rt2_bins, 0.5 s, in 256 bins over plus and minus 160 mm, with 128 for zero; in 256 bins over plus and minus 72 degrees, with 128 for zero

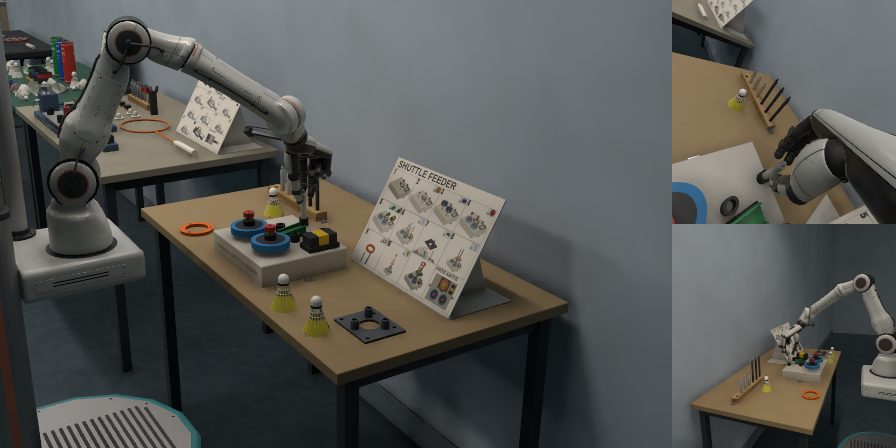R 656 -58 154, 5 3 -100, 80 60 5, 26, tips 22 42 177, 34 90 179, 9 90 178, -14 57 89, -31 56 80. Base. Camera -409 -1990 875, 49 80 -35, 86 -52 0

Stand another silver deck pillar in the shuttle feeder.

0 127 164 166 127 128 128 202 128 128 127 128 129 127 128 129 127 128 128 131 128 128 132 128 128 128
